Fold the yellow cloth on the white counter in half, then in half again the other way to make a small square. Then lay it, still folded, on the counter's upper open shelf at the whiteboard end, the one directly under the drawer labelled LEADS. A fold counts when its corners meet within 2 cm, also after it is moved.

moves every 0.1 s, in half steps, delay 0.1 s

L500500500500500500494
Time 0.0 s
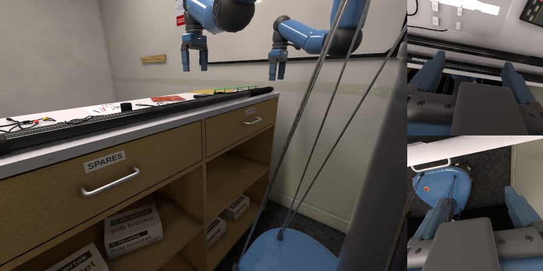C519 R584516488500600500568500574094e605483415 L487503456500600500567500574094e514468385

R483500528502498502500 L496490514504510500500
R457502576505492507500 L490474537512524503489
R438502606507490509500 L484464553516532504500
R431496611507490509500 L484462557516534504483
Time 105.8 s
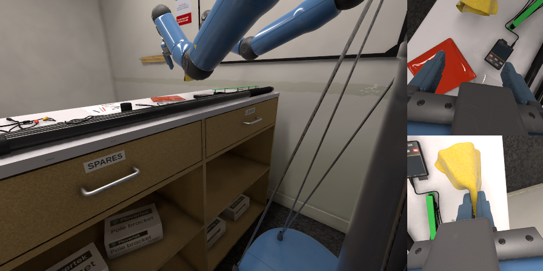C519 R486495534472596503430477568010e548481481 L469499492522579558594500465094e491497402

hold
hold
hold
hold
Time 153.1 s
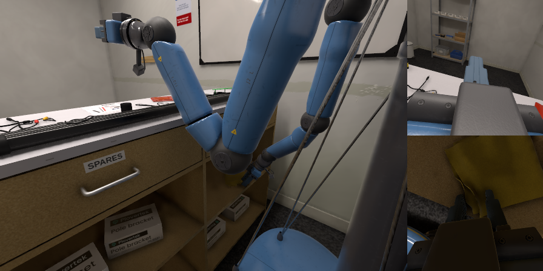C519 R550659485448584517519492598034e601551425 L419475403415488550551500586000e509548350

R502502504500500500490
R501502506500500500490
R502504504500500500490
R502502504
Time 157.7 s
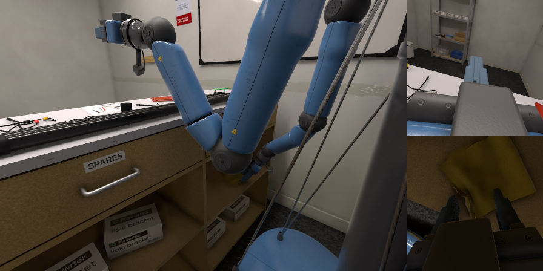C519 R550655492445582517520493598058e600551428 L419475403415488551551500586000e509548350

hold
hold
R504512500498488498497
R506520503496478498500
R504518504496484498500
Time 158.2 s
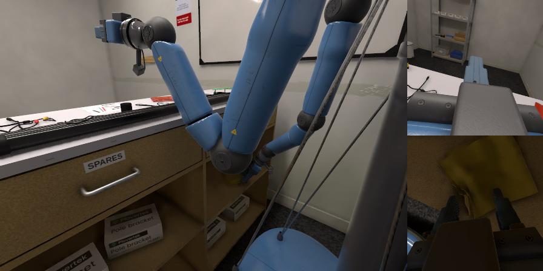C519 R550657492445582513514494599057e600550430 L419475403415488550551500586000e509548350

R504516500
R502510498
R500506500500500500490
R500504502
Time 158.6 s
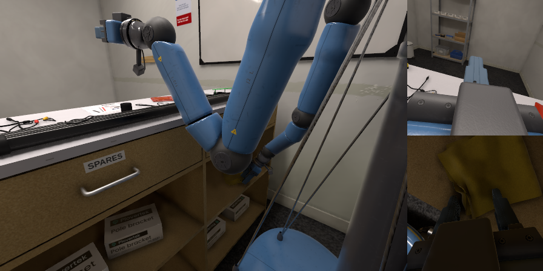C519 R551659492445583509509495599049e598549438 L419475403415488550551500586000e509548351

R502504502498500500495
R500504502500500500500
R500504502500500500495
R502504504
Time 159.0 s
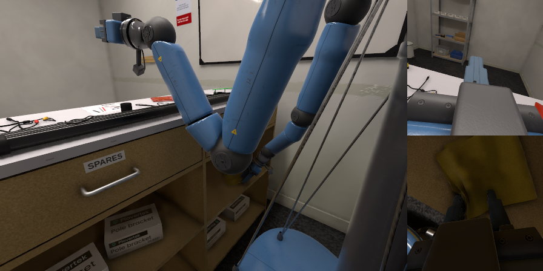C519 R551659493444582510509494599036e597548440 L419475403415488550551500586000e509548350

R502504502500500498496
R500504504
R500504504
R502504504500500500500
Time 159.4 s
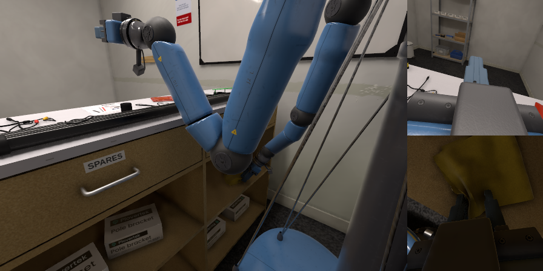C519 R551659494445583511509493599031e597548441 L419475403415488550551500586000e509548350

R502504504502500500500
hold
hold
R500502502498502500492
hold
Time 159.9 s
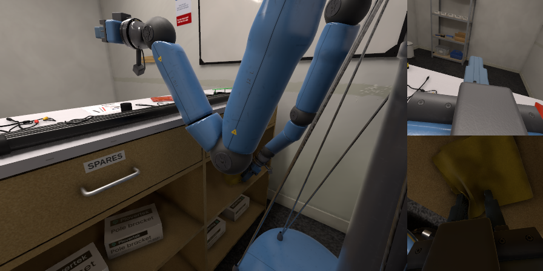C519 R551659495444582511508492599031e597548441 L419475403415488550551500586000e509548350

R500502504500500498500
R502502504
hold
hold
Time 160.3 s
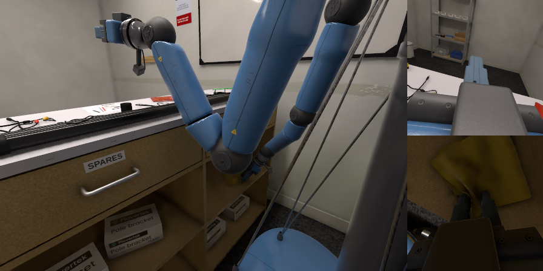C519 R551659496445583512509492599024e597548442 L419475403415488551551500586000e509548351

hold
hold
R500502502492508499494
R500502504484516498490
R499502506480518498500
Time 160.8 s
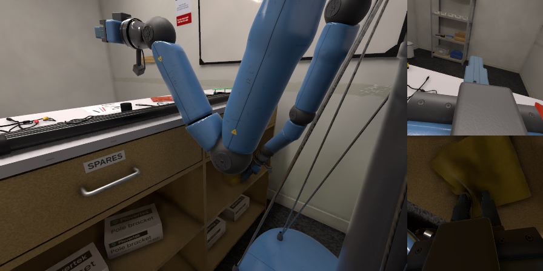C519 R551659496445583511513495599023e597548442 L419475403415488550551500586000e509548351

R499502506482516498500
R499502506486514498500
R500502502488512501500
R500502502494508501500
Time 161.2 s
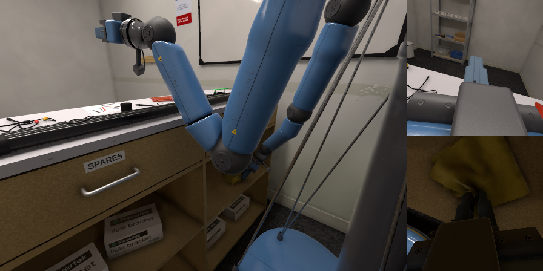C519 R551659498447585507524507597015e596546446 L419475403415488551551500586000e509548350

hold
hold
hold
R502504500502500500494
R502504500504500498493
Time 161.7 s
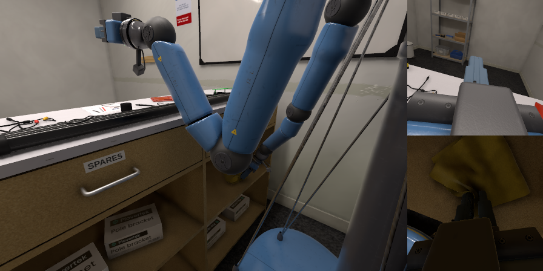C519 R551659498447584507526508596015e595546448 L419475403415488550551500586000e509548350

R502504500504502496500
R500504500504502498500
R500504500
hold
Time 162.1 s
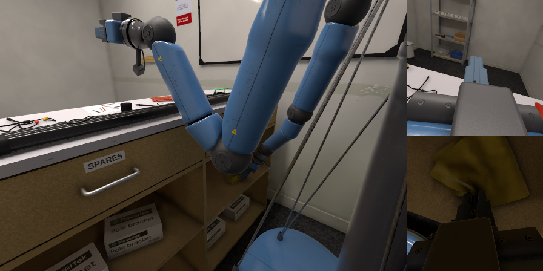C519 R551659499447584510526505596012e596547445 L419475403415488550551500586000e509548350

R500504500
hold
hold
R500506498513500495500
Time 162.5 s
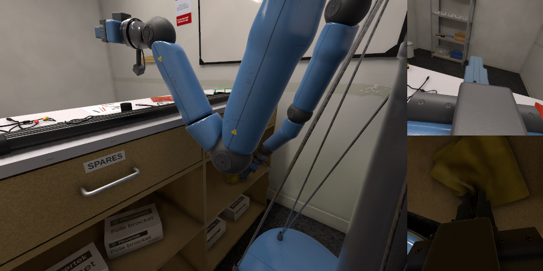C519 R551659499447584510526505596012e596547446 L419475403415488550551500586000e509548350

R500506498525500491500
R500504496529500491500
R498504498527500493510
R500504500517500496500
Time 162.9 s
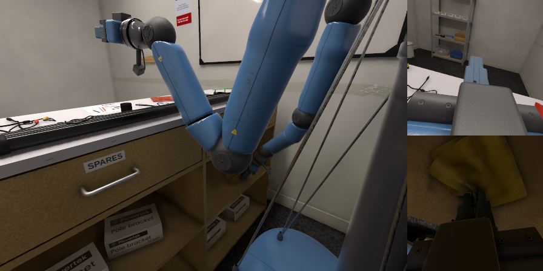C519 R551659499452584524526487596012e597549437 L419475403415488550551500586000e509548350

R500502500504500498505
R500502502
R502504502496500502503
R502504502494500501500
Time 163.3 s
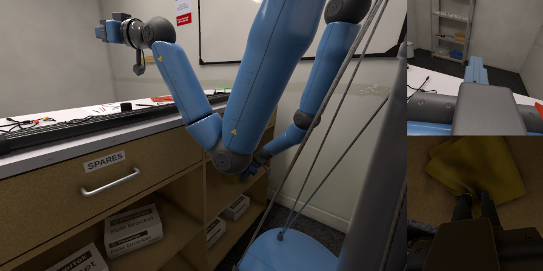C519 R551659499453584528525483595017e598550434 L419475403415488551551500586000e509548351

R502502504496500502500
hold
R500502500498502500500
hold
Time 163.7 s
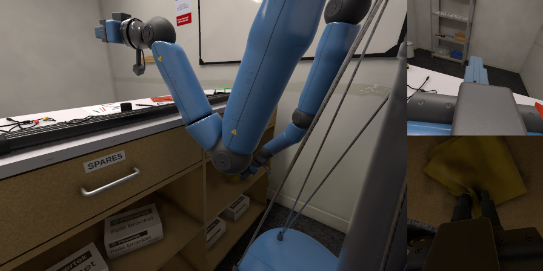C519 R551659500452584525526486596022e597549436 L419475403415488550551500586000e509548350

hold
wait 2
R502504500500500500504
R502504502498500500508
R502502504496500500500
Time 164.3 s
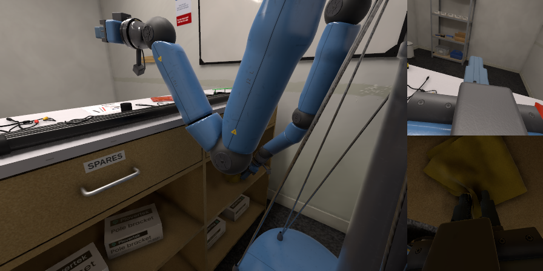C519 R551659500452584525526486596022e597549436 L419475403415488550551500586000e509548351

R502504502496500502506
R502504504
R502504502498500500500
hold
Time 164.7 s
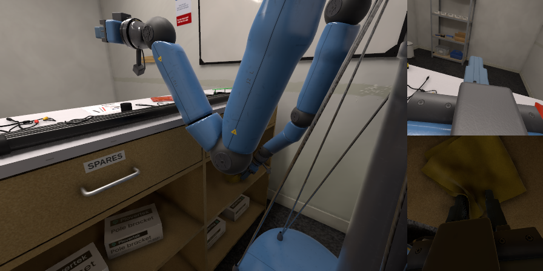C519 R552659501451584523526489596034e597549439 L419475403415488550551500586000e509548351

hold
hold
R500502498506500497500
R500500498513500495500
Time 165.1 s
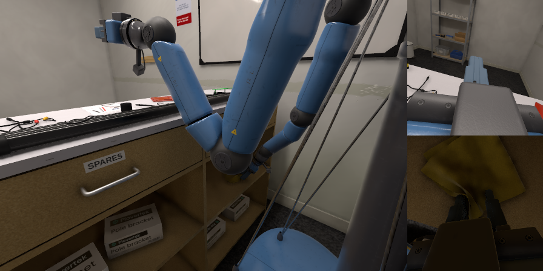C519 R552659501451584523526490596034e597548440 L419475403415488550551500586000e509548350

R500498498510500497500
R500496498504500498506
R500496498498500500500
R500496496496500502512
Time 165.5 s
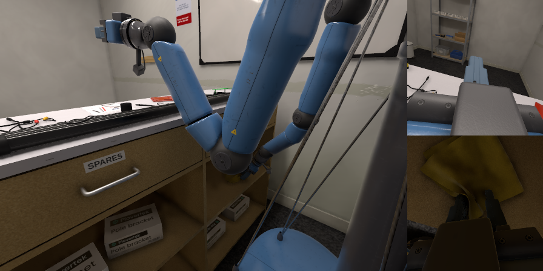C519 R552659501453584527526484595034e597549435 L419475403415488550551500586000e509548351

R499492492493498505500
R498488486491496507504
R495482487493494507500
R495480487495494506500
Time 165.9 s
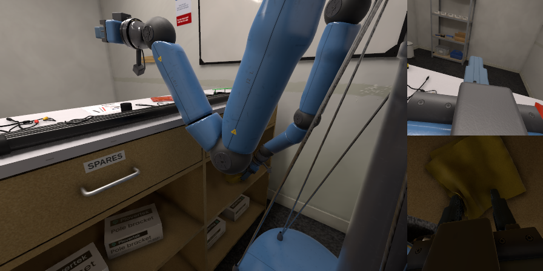C519 R551657499450583523525489596050e598550434 L419475403415488550551500586000e509548351

R497486492
hold
hold
hold
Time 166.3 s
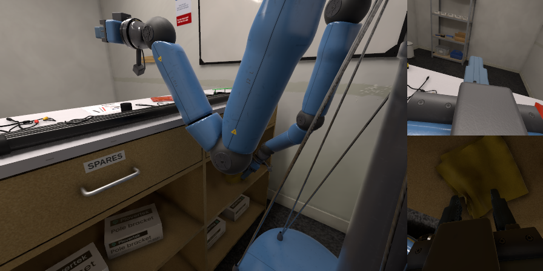C519 R551654497447583519523492597050e600550431 L419475403415488550551500586000e509548350

R500492478500502502500
R501484454500504504500
R503482438502504504500
R505484438502504504500
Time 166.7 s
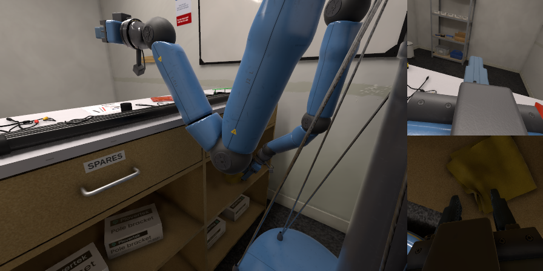C519 R551652491446582520524492597050e602551424 L419475403415488550551500586000e509548351

R504492460
hold
hold
R500500500
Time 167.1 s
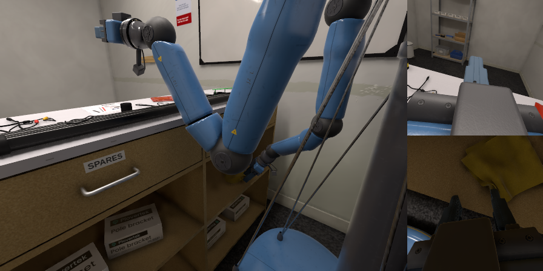C519 R552651484445581521526492596050e605551414 L419475403415488550551500586000e509548350

hold
R502500504500500500460
R507500527498498500460
R513502550498496498460
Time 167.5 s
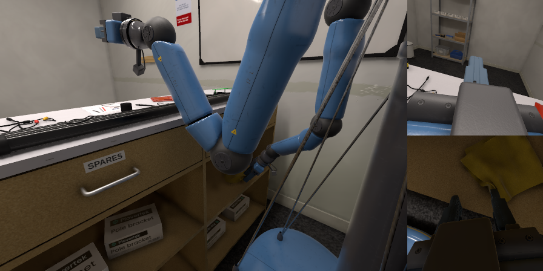C519 R552651485445581521526492596050e605551415 L419475403415488550551500586000e509548351

R513504564498498496500
R513506566498500496464
R508510555496500496500
R506518539494500495500
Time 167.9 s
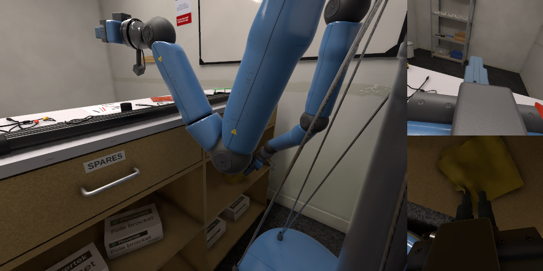C519 R555652499447582519524493597010e601551427 L419475403415488551551500586000e509548350

R504520523494502495500
R501518510496502496500
R500510502
hold
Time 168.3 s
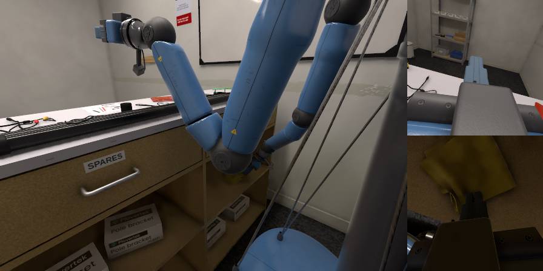C519 R555656503449585517525496597002e599549439 L419475403415488551551500586000e509548350

R500500500
hold
R500500500
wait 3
R499502492
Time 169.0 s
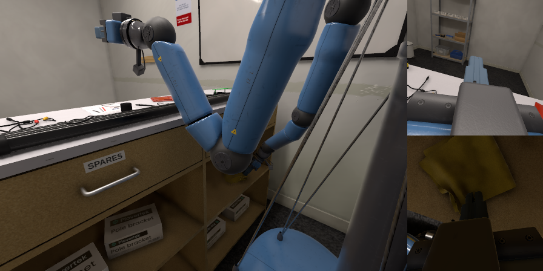C519 R555656503449585517525496597002e598549440 L419475403415488550551500586000e509548351

R498506482
R496508479
R496506481
R494506483
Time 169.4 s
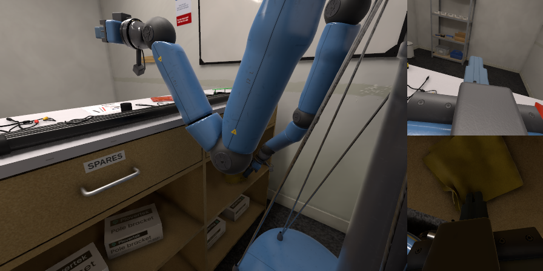C519 R554657500449585517525496597002e599549437 L419475403415488550551500586000e509548351

R493506487
R493506493502500498500
R494506497506500499500
R498504500506500499500
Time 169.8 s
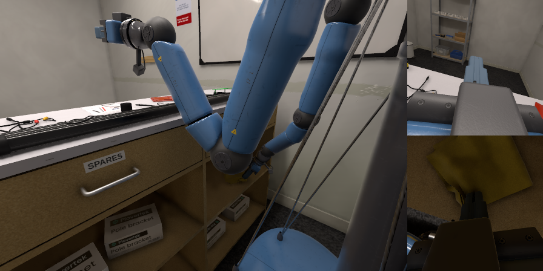C519 R553659497450585518525494597002e598549436 L419475403415488550551500586000e509548351

R500504500504500498500
hold
hold
hold
R500500500
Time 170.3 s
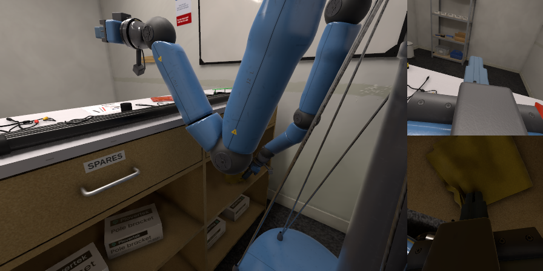C519 R553659497451585520525492597002e598549435 L419475403415488550551500586000e509548350

R500494502498500502500
R498488504
R497484508
R498484516
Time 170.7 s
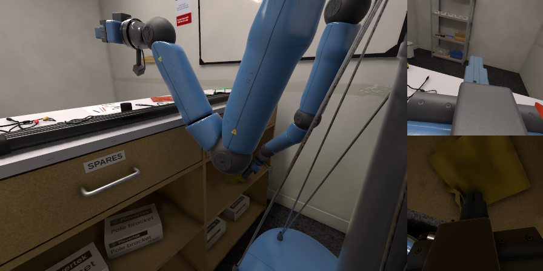C519 R552657498450584519525493597002e599550435 L419475403415488550551500586000e509548350

R500486522500500502500
R500490516
R500496504500500502500
hold
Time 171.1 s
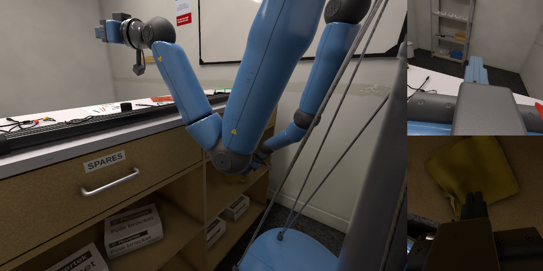C519 R552655501449584519525493597002e599549435 L419475403415488551551500586000e509548350

R500500500
hold
R502500498
R517500488501498508500
R531500475500498516500
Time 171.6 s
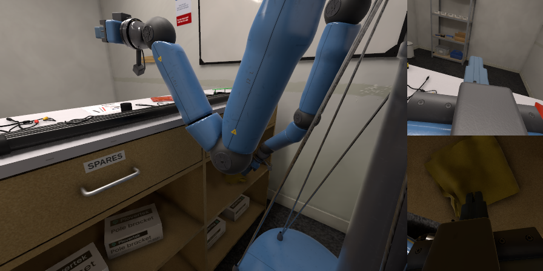C519 R552655501449584519525493597002e599549435 L419475403415488550551500586000e509548350

R536504466502500518500
R532506463504500517500
R519506476
R505502492502500502500
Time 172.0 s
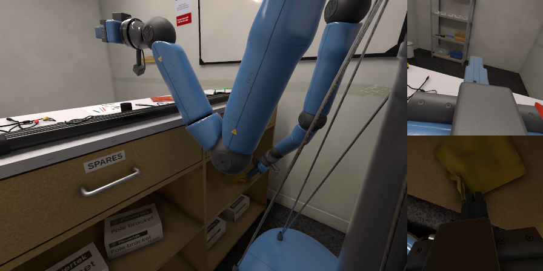C519 R559656494438576520525495597002e602550431 L419475403415488551551500586000e509548350

hold
hold
R500500500500500500540
R500500500500500500540
R502500500500500500540
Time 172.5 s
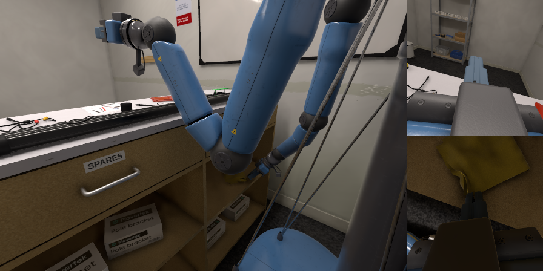C519 R560656493438575521525494597002e603551430 L419475403415488550551500586000e509548350

R500500500500500500540
R500500500500500500540
R500498500500500500534
hold
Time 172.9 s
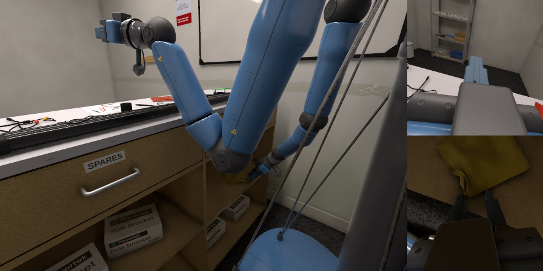C519 R560656493438575521525494597040e603550431 L419475403415488551551500586000e509548351

R500500500
hold
hold
hold
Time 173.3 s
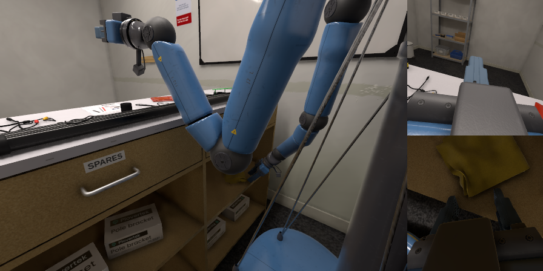C519 R560656493438575521525494597060e603550430 L419475403415488550551500586000e509548350

hold
R481498510497500494506
R464498520493500487500
R458500517496500485500
R463508508496500485500
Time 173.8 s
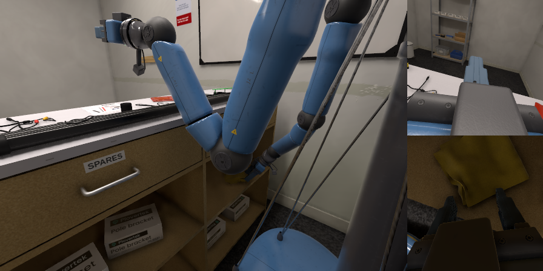C519 R555656496442580518524495597066e601550432 L419475403415488550551500586000e509548350

R477512504497500490500
R492514501496500496500
R500514500
R500510500498500500486
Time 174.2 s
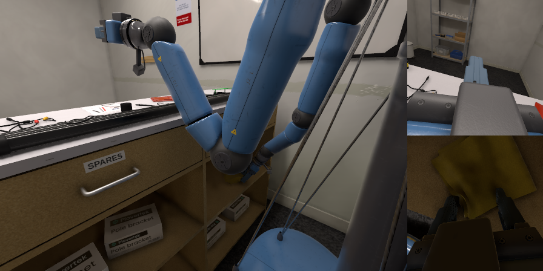C519 R551659497448584516524496597066e598549437 L419475403415488550551500586000e509548351

R502504502
R504502504500500498480
R503502506
R503502508502500500474
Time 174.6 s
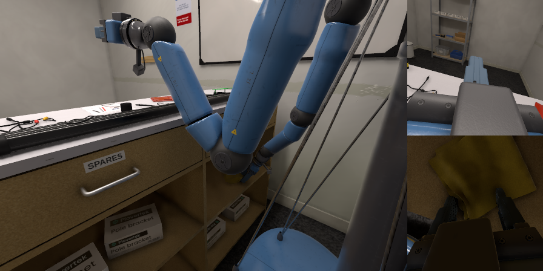C519 R551660498448584516524496597063e597548440 L419475403415488550551500586000e509548350

R501502506
R502502504500500500493
R502502504496500500500
R504500504494500501494
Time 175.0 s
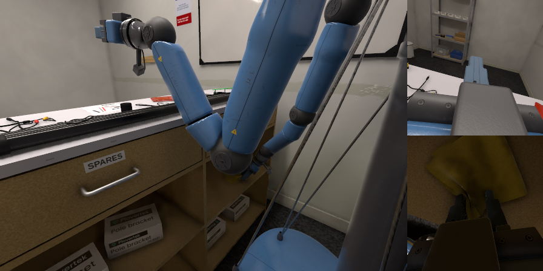C519 R551660500448584517524495597034e597548442 L419475403415488550551500586000e509548350

R503500506490500503500
R501500506488500503500
R502500504492500501500
R502500504496500502500
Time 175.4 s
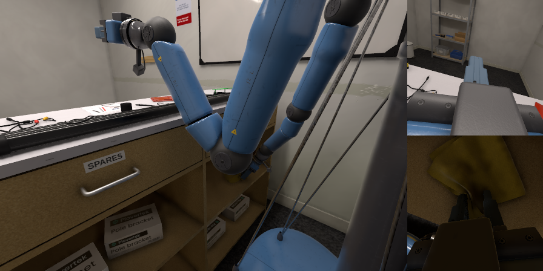C519 R552659501447584512524502597028e596546448 L419475403415488551551500586000e509548350

hold
R502502502498500500500
hold
hold
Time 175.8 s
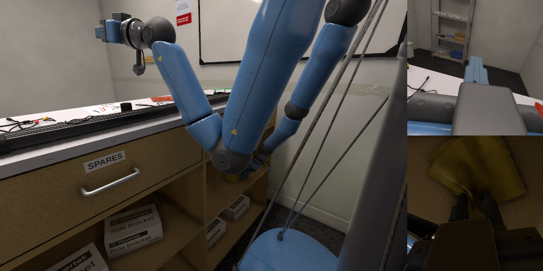C519 R552659502446584510524503597028e595544452 L419475403415488550551500586000e509548351

R500502498510500497500
R500500498519500494506
R502498500517500496500
R502498504512502497514
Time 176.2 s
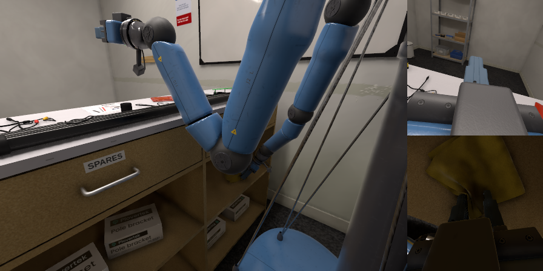C519 R552659501448584517524495597028e596547445 L419475403415488550551500586000e509548351

R501498508512500497500
R501496506515500496522
R502494500512500497500
R501492490508500499510
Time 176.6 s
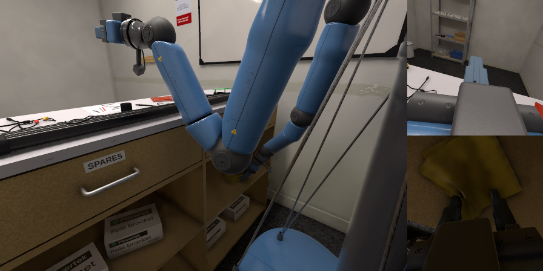C519 R552659503450583526524485596050e597548440 L419475403415488550551500586000e509548351

R500488486504500500500
R500486482500500504503
R500484484493500507500
R502484484489500507500
